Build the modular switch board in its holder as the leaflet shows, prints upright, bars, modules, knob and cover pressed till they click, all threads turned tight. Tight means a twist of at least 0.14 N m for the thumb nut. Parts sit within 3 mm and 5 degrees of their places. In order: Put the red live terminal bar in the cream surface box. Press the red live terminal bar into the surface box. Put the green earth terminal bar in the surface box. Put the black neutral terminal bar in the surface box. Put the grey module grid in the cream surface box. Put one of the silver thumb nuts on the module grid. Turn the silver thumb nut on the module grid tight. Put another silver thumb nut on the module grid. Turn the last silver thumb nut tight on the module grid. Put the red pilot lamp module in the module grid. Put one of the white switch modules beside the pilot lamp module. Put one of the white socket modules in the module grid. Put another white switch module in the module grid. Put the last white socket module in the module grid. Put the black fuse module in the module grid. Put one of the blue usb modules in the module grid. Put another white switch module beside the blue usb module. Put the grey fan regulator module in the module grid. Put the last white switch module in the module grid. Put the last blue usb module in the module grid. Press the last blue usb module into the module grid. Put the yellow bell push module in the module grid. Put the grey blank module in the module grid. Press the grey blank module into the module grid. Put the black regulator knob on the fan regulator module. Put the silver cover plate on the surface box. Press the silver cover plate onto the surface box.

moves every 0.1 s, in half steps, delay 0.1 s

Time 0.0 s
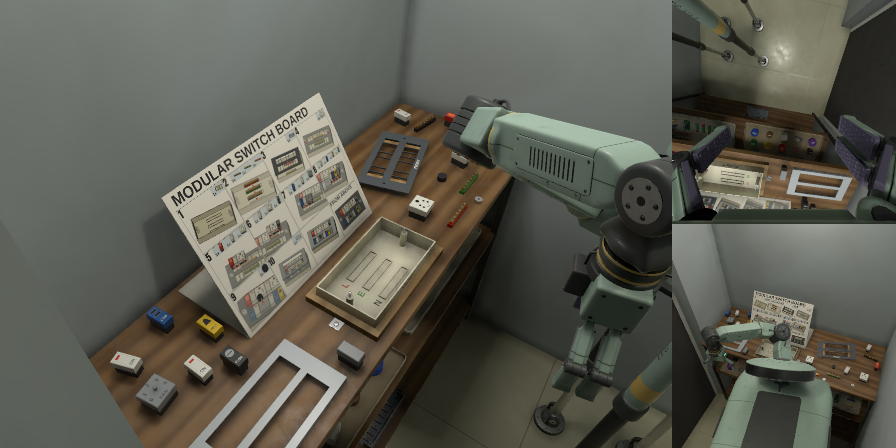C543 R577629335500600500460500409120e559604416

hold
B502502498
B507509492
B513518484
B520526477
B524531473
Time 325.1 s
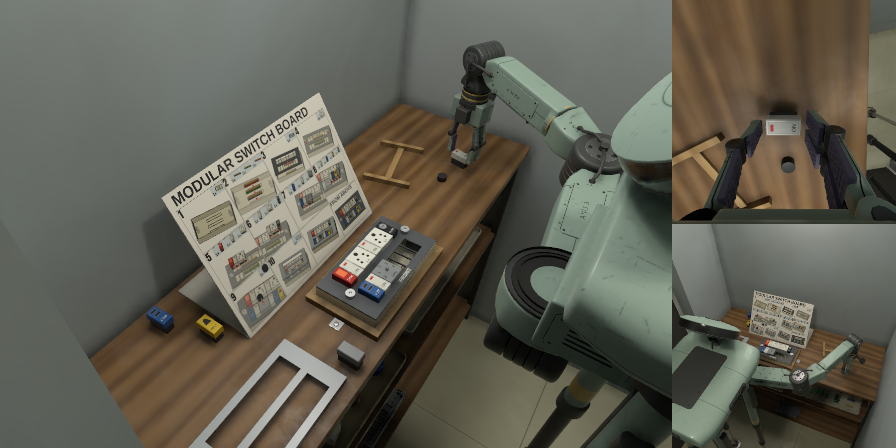C543 R585679511500600500569500427055e619630429

hold
hold
hold
hold
hold
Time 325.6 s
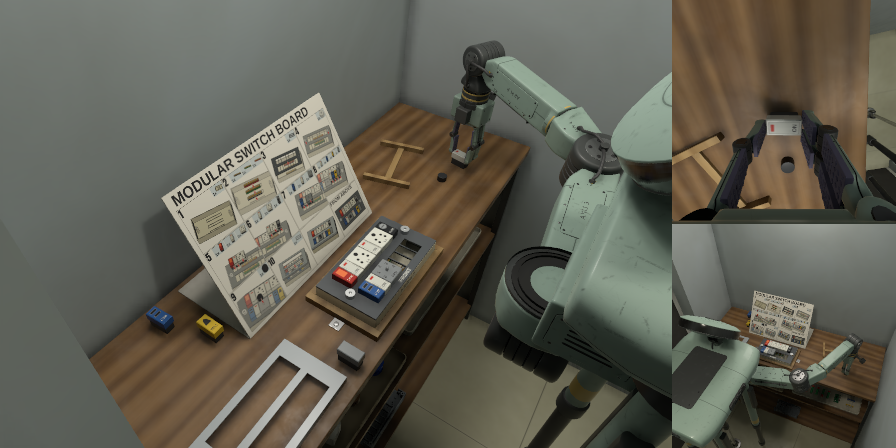C543 R585679511500600500569500427044e619630429

R500482500
R500460500
R498430494
R491416484
R475424456500498500500
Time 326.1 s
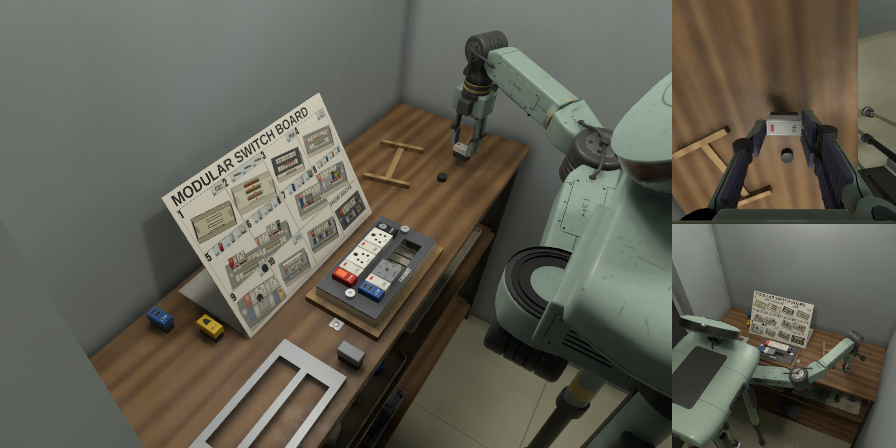C543 R584668510500600500569500427044e617623428

R460452426500496500500e536480472
R453478409498494501500
R449492401498494501500
R447500398497494500500
R448502400497494500500
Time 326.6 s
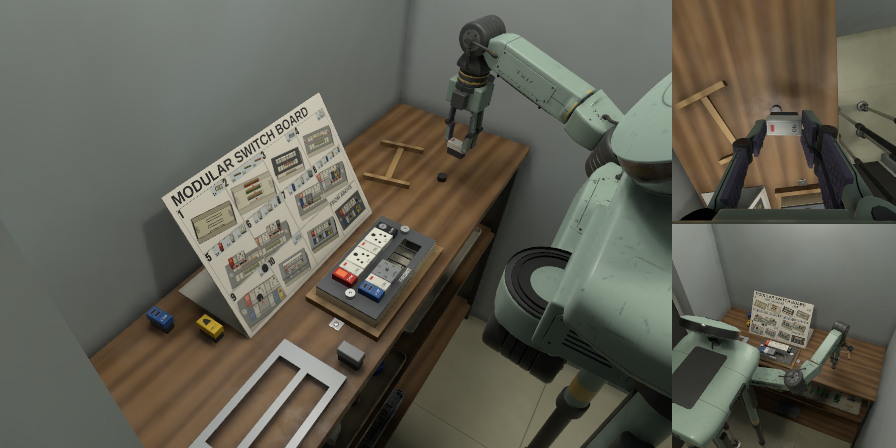C543 R574659492500600502571501430044e626620421

R447502398496494501500
R447500398497494503500
R448502400498494501500
R446502401498494501500
R446500401497494500500e502494496
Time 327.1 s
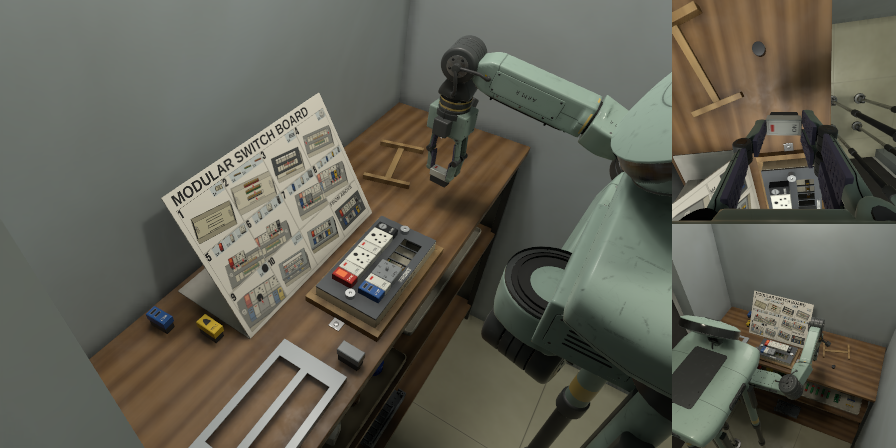C543 R559659462500600502576501435044e633617413

R448500400496494501500
R447500398497492503500
R446500401498494501500
R445502399497494500500
R445502399497494500500
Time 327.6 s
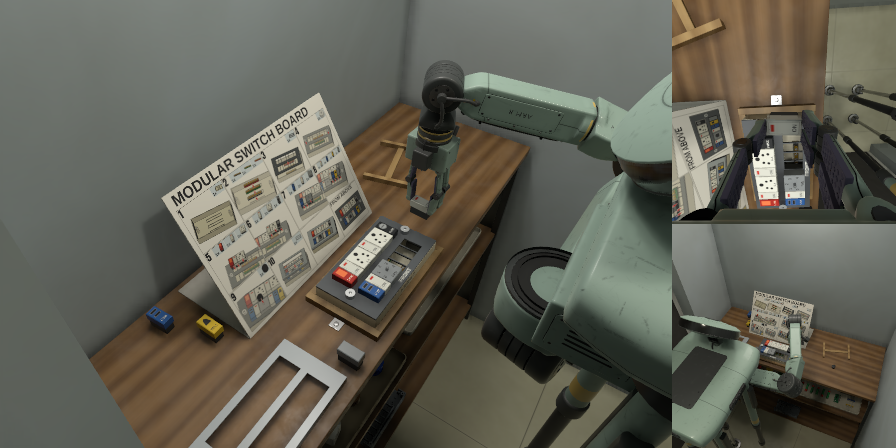C543 R545659435500600501579500439044e630612414

R448500402498494501500
R451502410498494501500e462496530
R468514438e469528540
R483524467497498503500e479530528
R491518487e492516512
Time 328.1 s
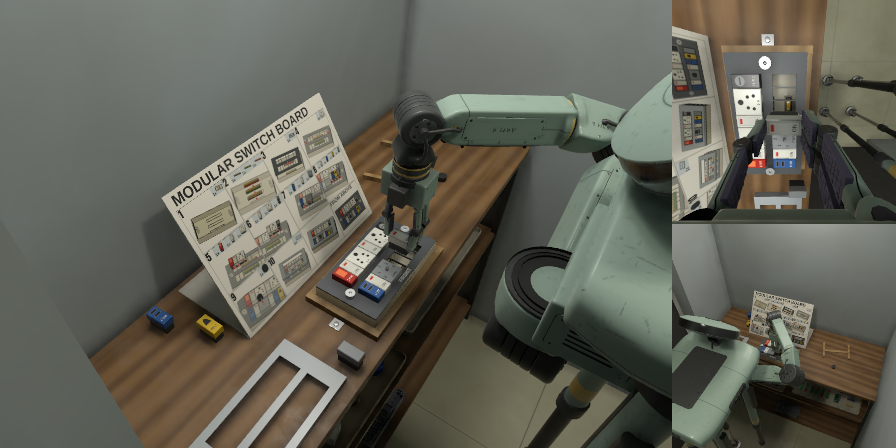C543 R533661414501600501582500443044e622612420

Re495504504
R499502498500500500500
hold
hold
hold
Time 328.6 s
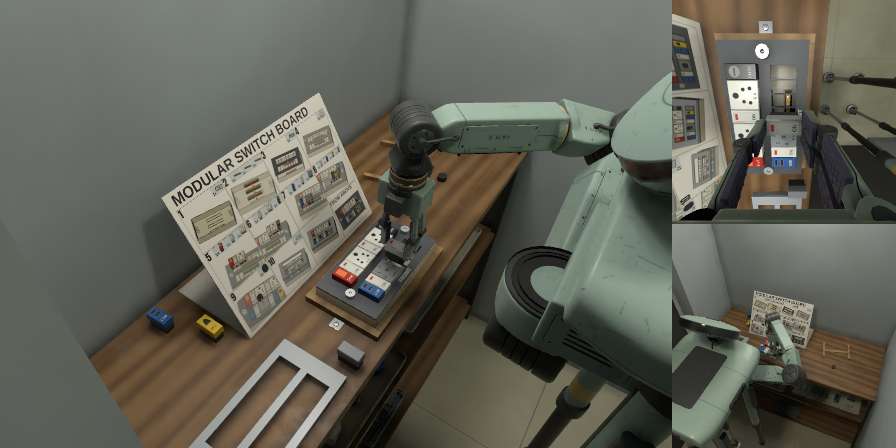C543 R533662413500600500582500443044e622612421

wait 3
R500510500
R498520501
R498524501
R500522500
R502520499
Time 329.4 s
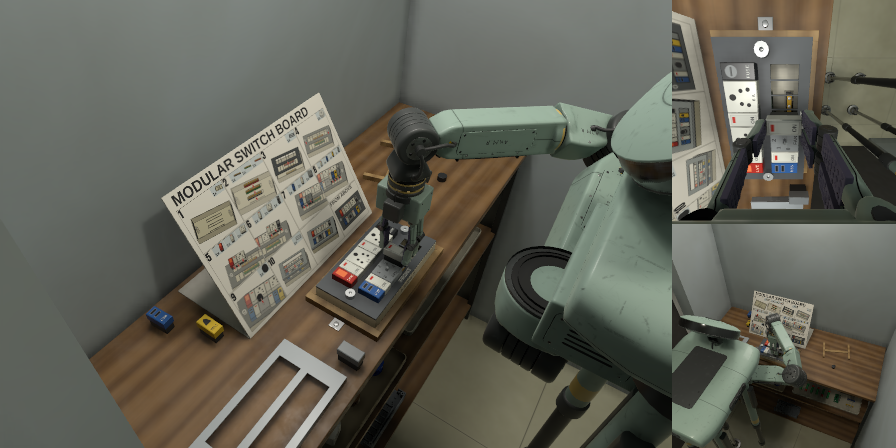C543 R532667413500600500582500443044e622614421

R500518500
R500516500
R502514499
R502512499
hold
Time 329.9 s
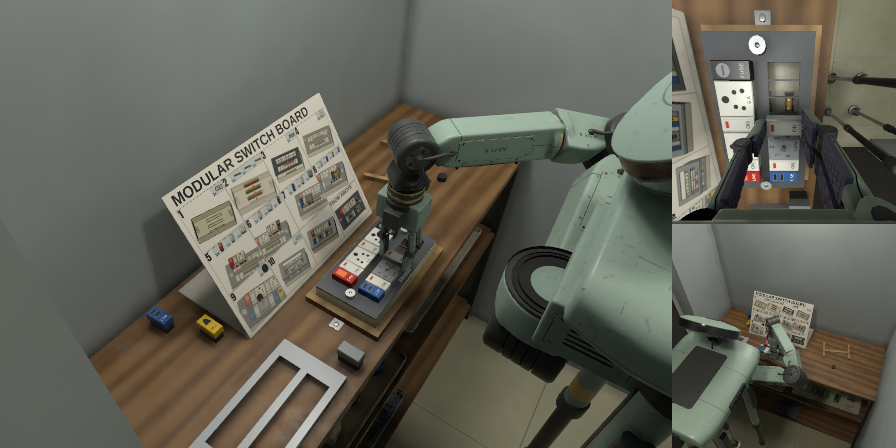C543 R533671412500600500582500443044e622615422

hold
hold
R500508500
R500516500
R500520500
R500524500
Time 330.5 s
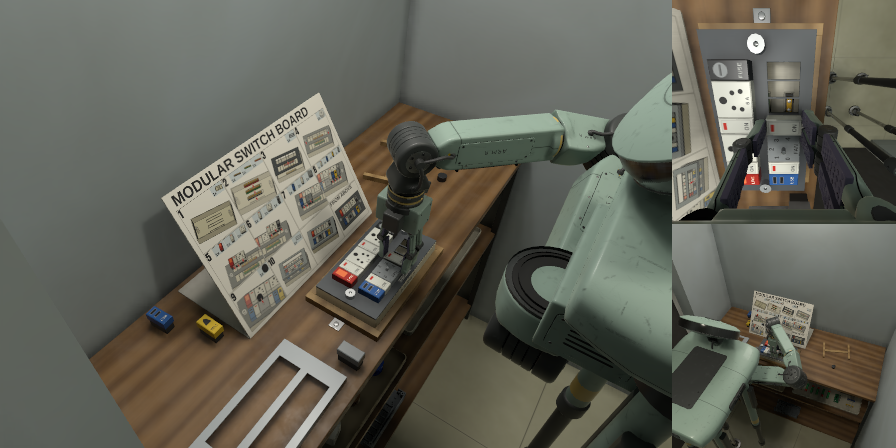C543 R533672412500600500582500443044e622616422

hold
hold
R500508500500500500510
R498502501500500500504
R500500500
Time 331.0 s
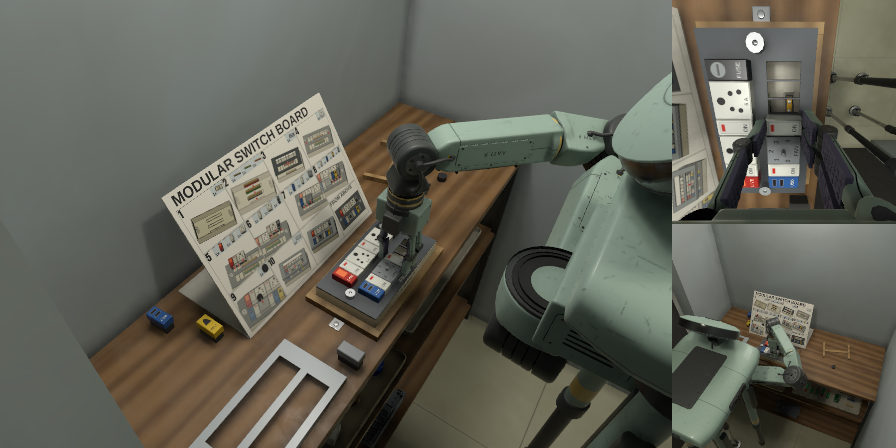C543 R532673413500600500582500443047e622616422

R500492500
R500478500
R496464498500502500500
R482460489500512500500
R465462477498528501484e460468508
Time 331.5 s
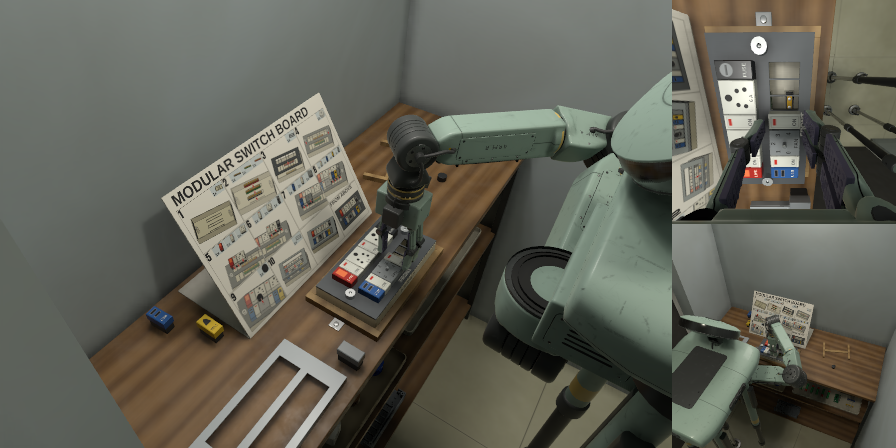C543 R532667412500600500581500442048e622614421

R443478467498548501500e434480528
R427492458498566501500e415492542
R435500461498558501500e426484527
R466500479498530501500
hold
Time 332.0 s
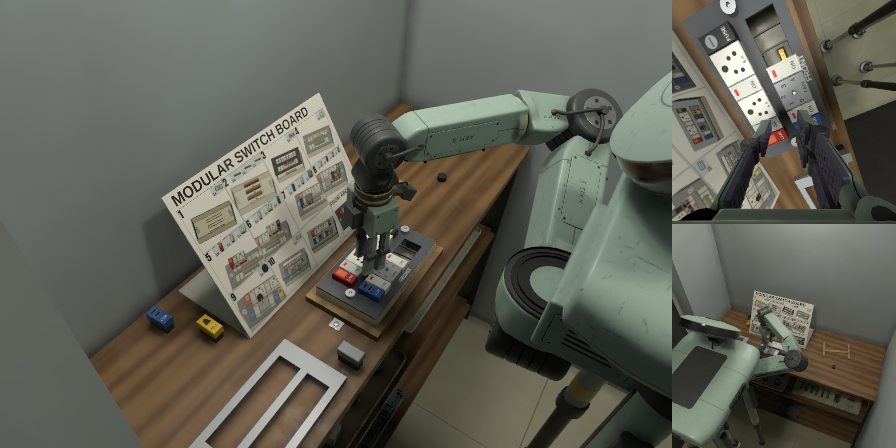C543 R516663403499600500547500412032e604607427

R501500502498502501500
hold
hold
hold
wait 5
R492502494501488502500
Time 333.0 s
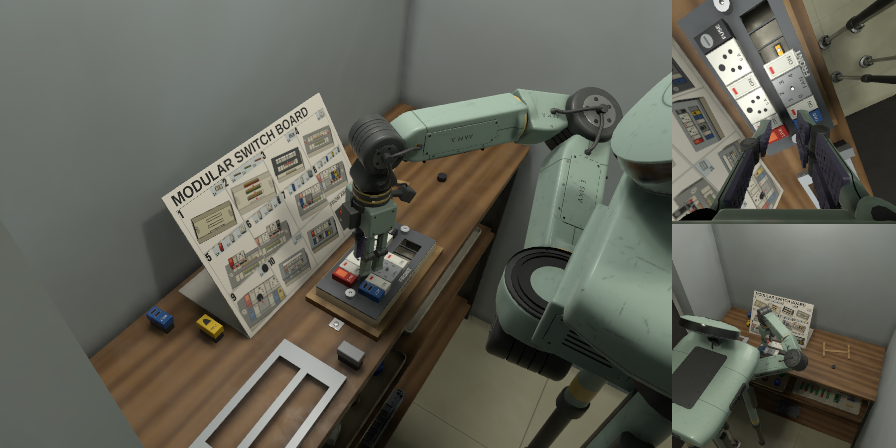C543 R517663403499600499547500411032e604607427

R484502487501472502500
R472502477502454499500
R463504469502438499500
R457506463503428500500e431524530
R456506461501424502500e427528529
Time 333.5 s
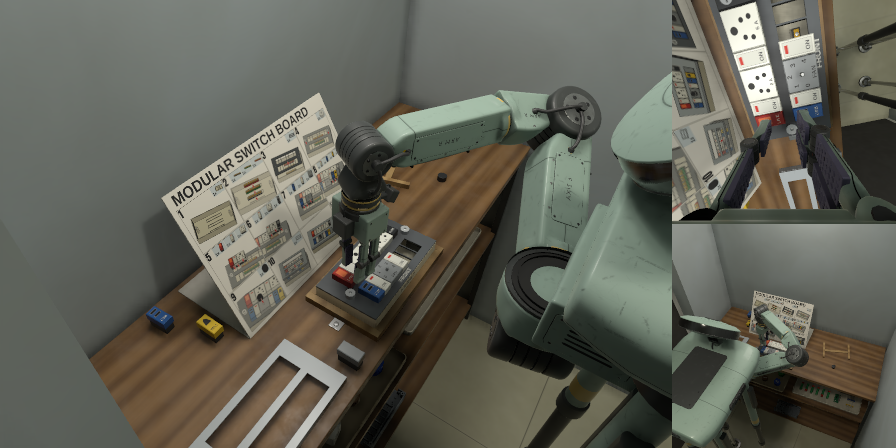C543 R510664397499600500577501436032e592610433

R456506461501424502500e426524521
R455506463504426502500e425522517
R455504463503426500500
R453502461501422502500
R455504463501424502500
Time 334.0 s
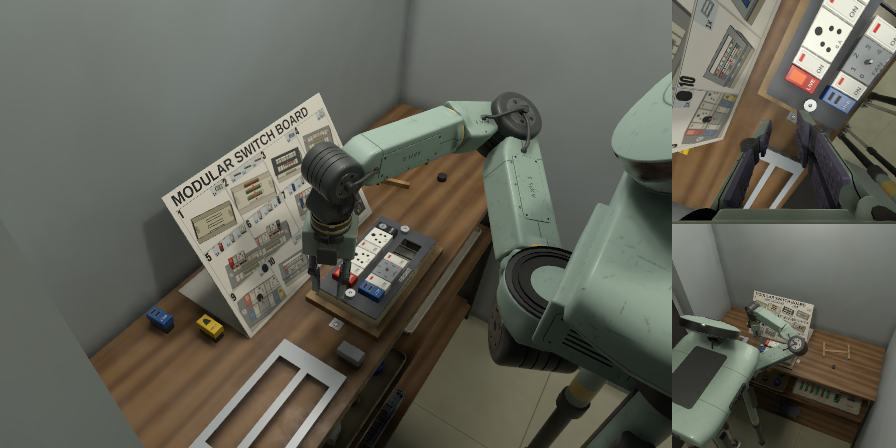C543 R497665387498600501600502503032e571616437

R455504463501422502500
R456504461503424500500
R455502460504424502500e424522491
R455502463504426502500e427524489
R455502463503424500500
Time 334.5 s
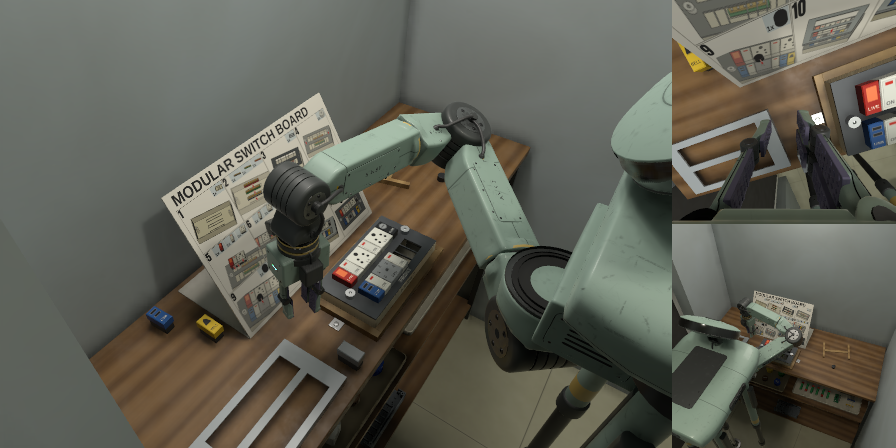C543 R485666376497600502573501568032e550622436

R456502461503424500500e438504480
R456500461503424500500e449482475
R454500465503424500500e449488475
R453498467504422502500e445506476
R453500469504422502500
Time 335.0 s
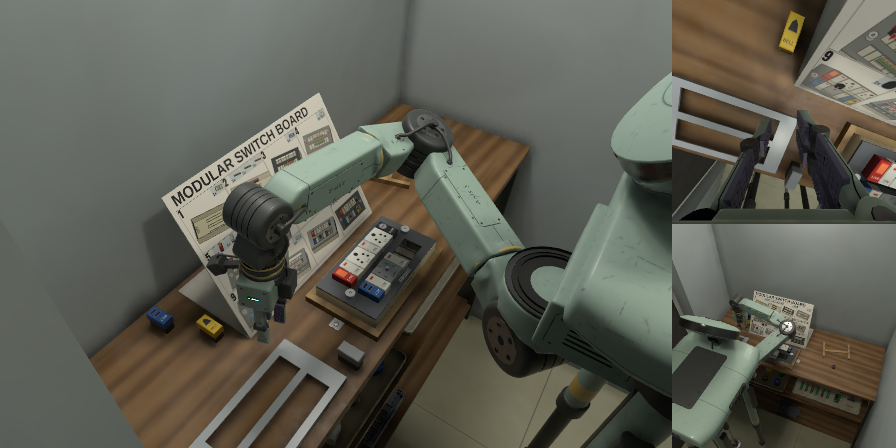C543 R474666367496600502517498599032e537621431

R452500475504424499500
R451500486504424499500e466488476
R451500492503422500500e473486478
R452500499504422502500
R454500505504422499500
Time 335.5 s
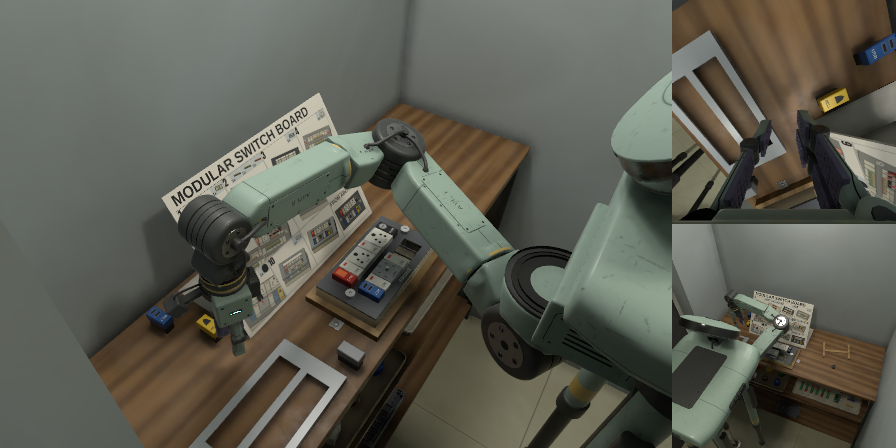C543 R459666362495600503441495581032e524622423

R457500511506424498500
R456500517506424500500e483498486
R454500523506424500500e492484488
R452498530504424499500
R452498533506424498500
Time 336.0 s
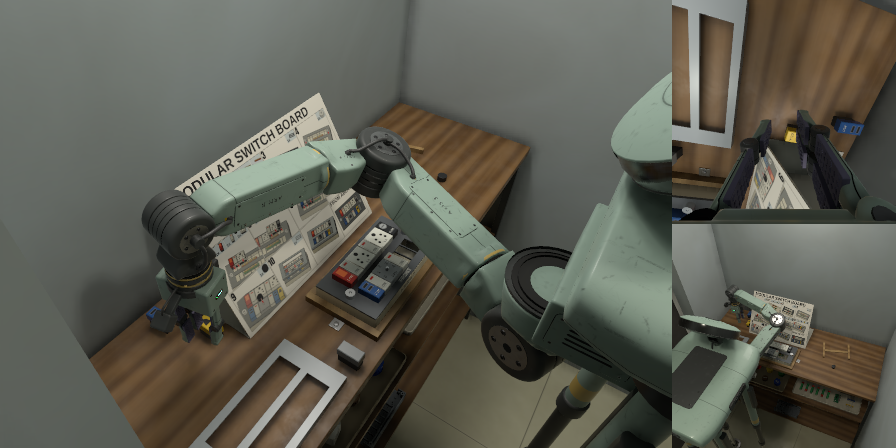C543 R447666366494600504402494521032e519623419

R452502533507424499500
R452500533506424500500
R451500535506422500500
R453500535506424498500
R455500533506424498500
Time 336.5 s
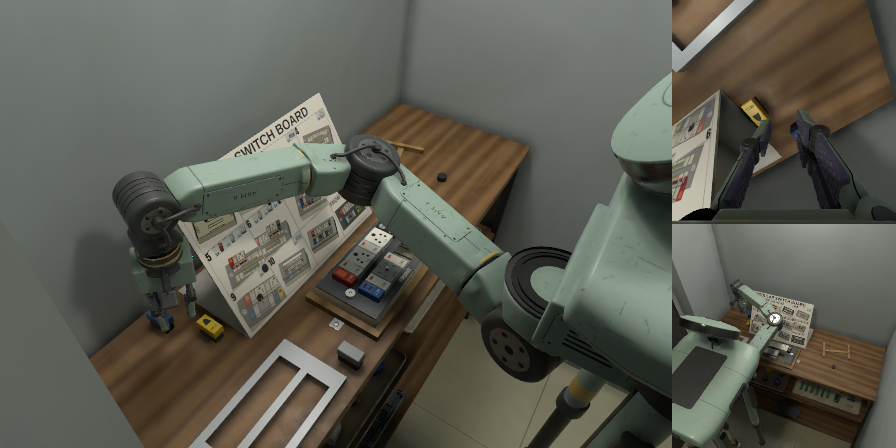C543 R435666375493600504410496458032e515625417

R460502527506428500500
R469506522506436500500
R479518515504462499500
R485528510
R491522505501498502500
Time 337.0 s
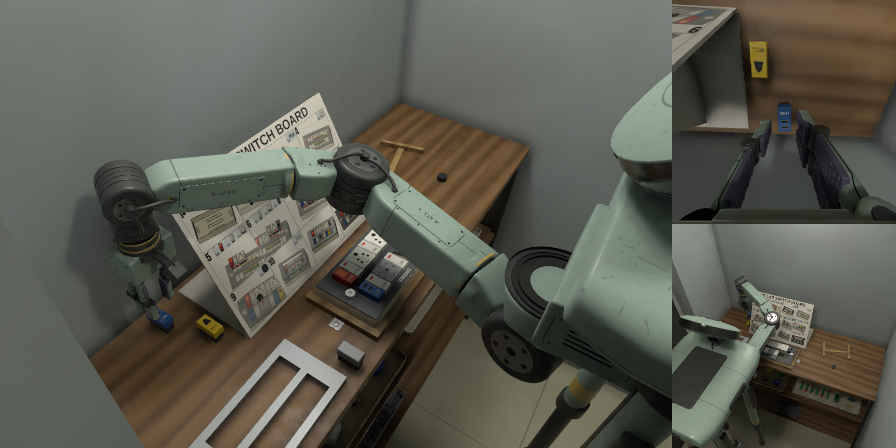C543 R426668381493600504447500415032e511627413

hold
hold
R497514500498498501500
R493530501
R493536501500498500500
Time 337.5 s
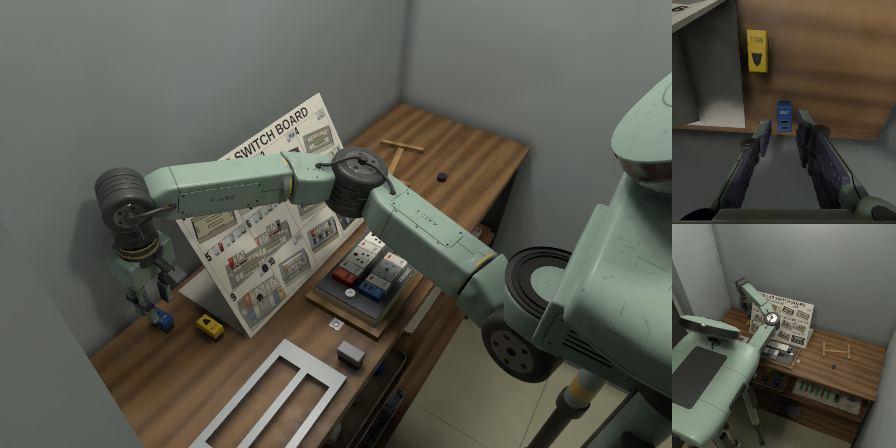C543 R424672382492600505449500414032e510629414

R496532501
R500520500
R500506500
hold
R500500500500500500478
R500500500
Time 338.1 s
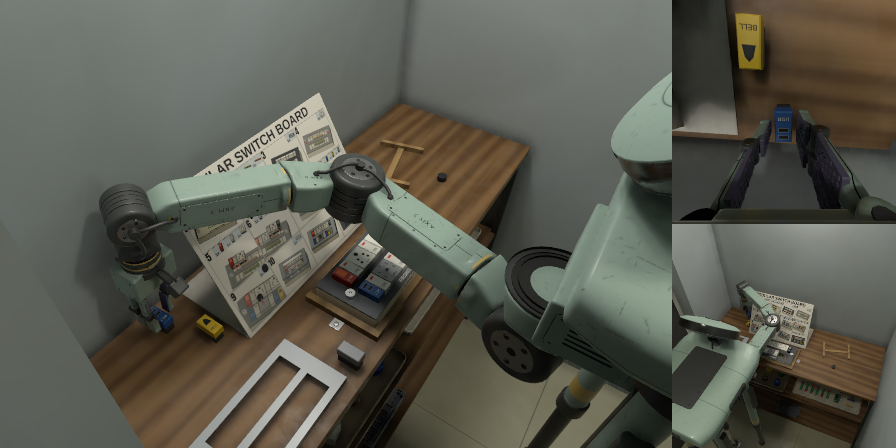C543 R423679382492600504450500414032e510632414

hold
hold
hold
hold
hold
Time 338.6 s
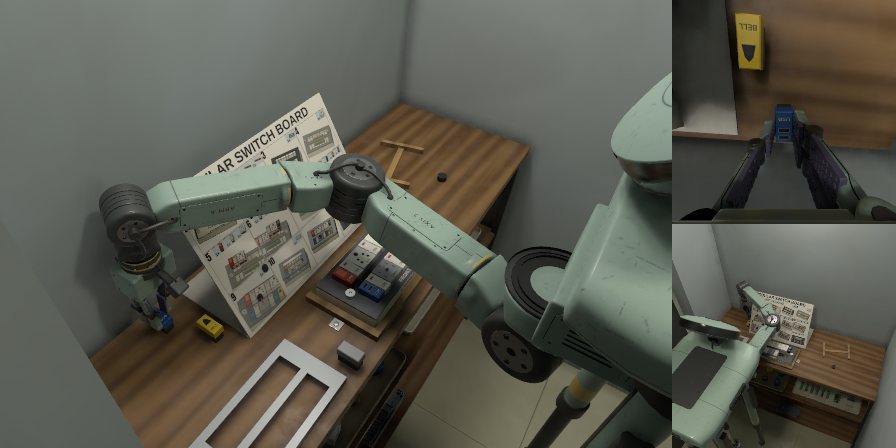C543 R423679382492600504450500414021e510632414

hold
R500484500
R500462500
R502436499
R506420495
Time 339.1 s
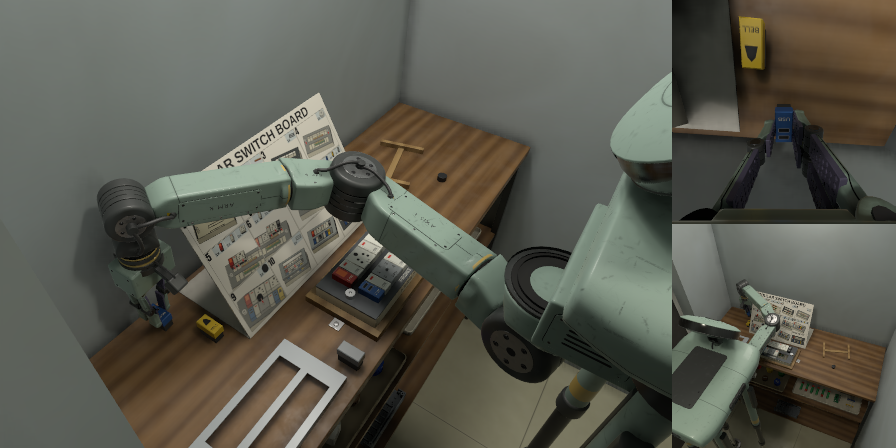C543 R423673382492600504450500414021e510628413

R523418478
R544432459
R562462444
R576486438499502498500
R588498448e539476527
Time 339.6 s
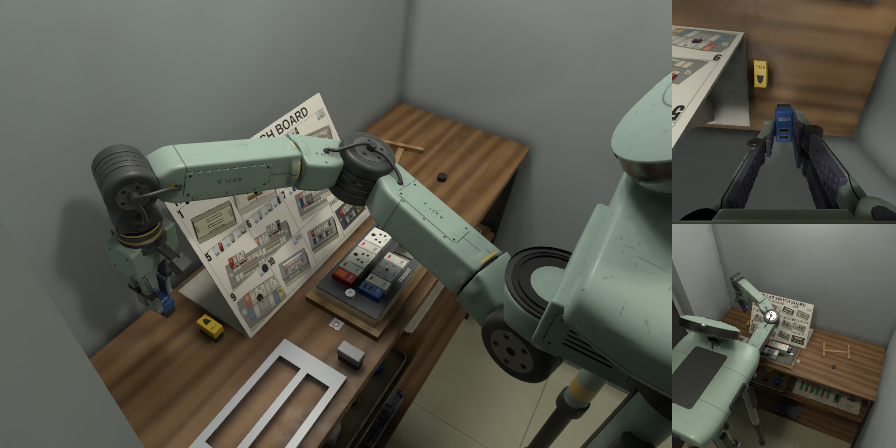C543 R432657374491600505450500414021e513621414

R596500465499502498500e553472534
R600502496499502498500e563484543
R597502524
R596502544497504497500
R592502552
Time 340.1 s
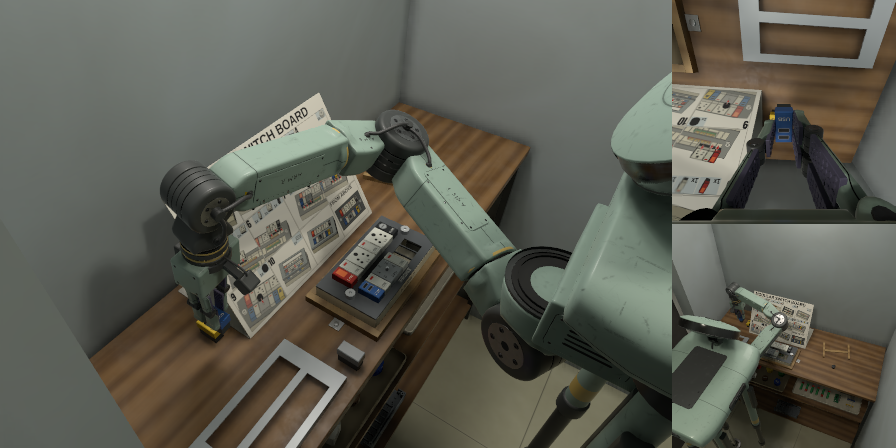C543 R457657369491599505448500414021e529616424

R591502556
R591500556500502497500
R592500558e611490528
R591502559e619488522
R592500558500502497500e618500517
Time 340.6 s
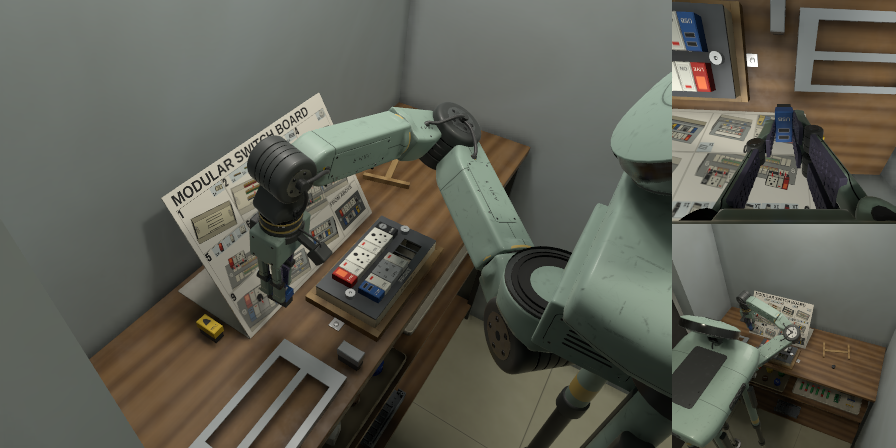C543 R484657385492600505446500416021e562618437

R591502556499502498500e623496505
R591502556e625502498
R592500558500502500500e623516492
R589500558e626506478
R589500558500502497500e624504470
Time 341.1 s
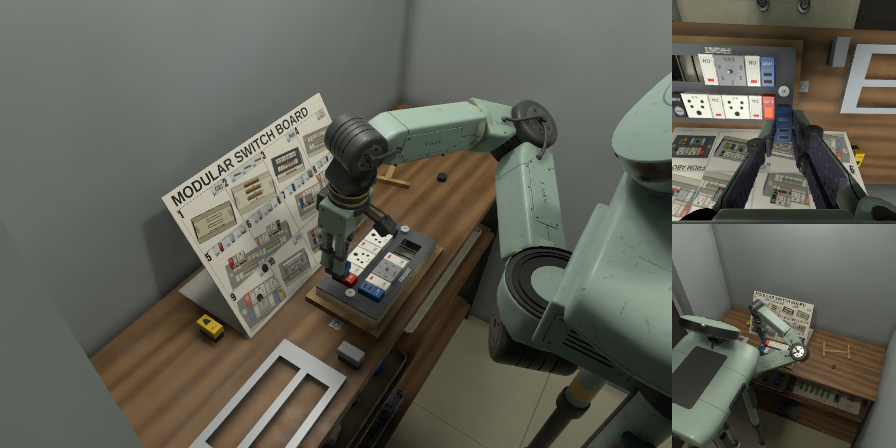C543 R506657398491599505445499416021e588619437

R591500556500502497500e623498455
R587502555e614508452
R581506552500502500500e603508445
R571512542e585510448
R545524527e552516468
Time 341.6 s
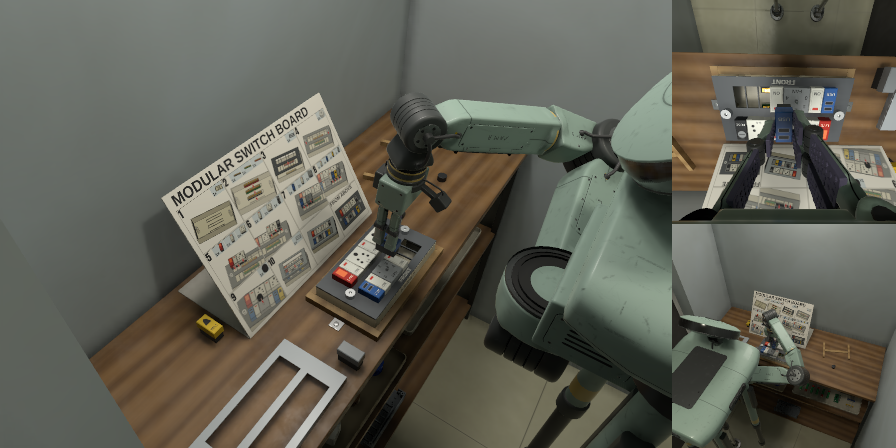C543 R532658414492600505444499417021e625622422

R520530514
R505522506
hold
hold
hold
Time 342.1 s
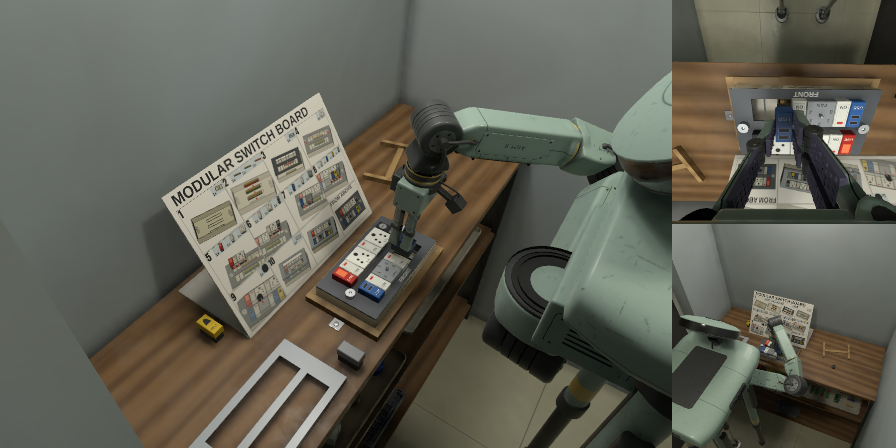C543 R536662417492600505444500417021e628625421

hold
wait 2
R499510498
R499520498499502498500
R499524498
R500522500500500500500
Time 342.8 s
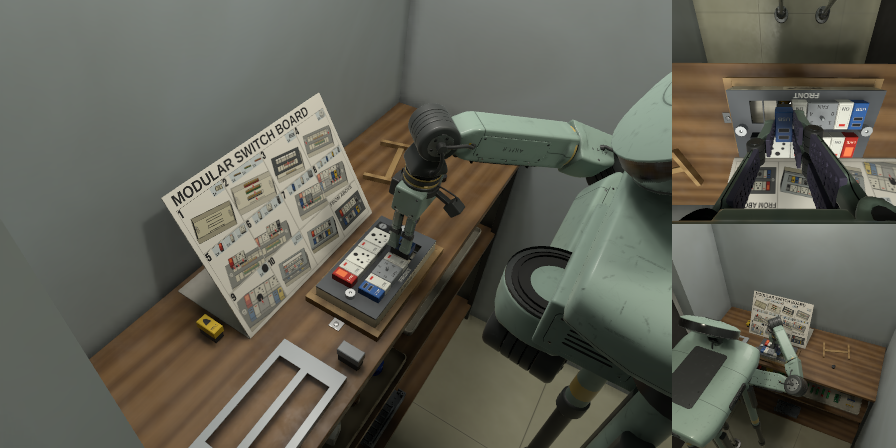C543 R536666417493600505443500418021e628626422

R502520499
R500518500
R500514500
R500514500
R500512500
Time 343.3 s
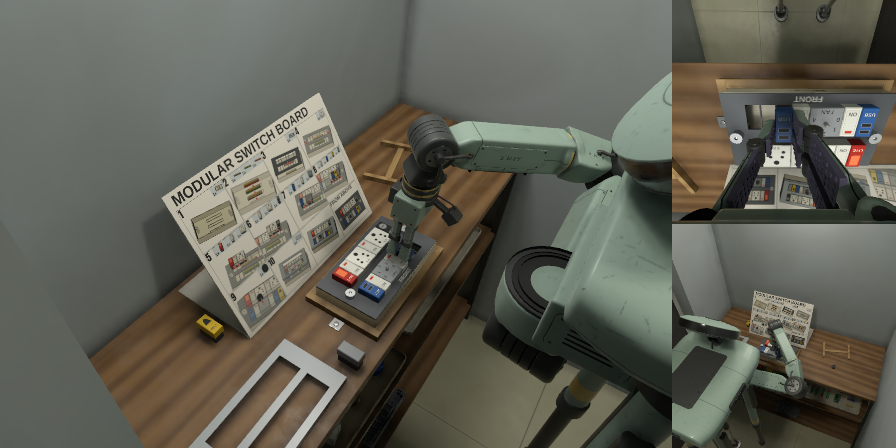C543 R536670417492600505443500418021e628628422

hold
hold
R500502500500500500510
R500500500500500500506
hold
